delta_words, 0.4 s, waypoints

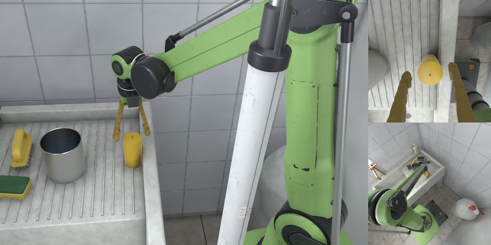R -127 771 908, 0 100 0, 94 1 34, 84. Camera 1714, 3 62 78, 100 -5 0

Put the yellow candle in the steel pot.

R left 1 down 25 tipaway 0
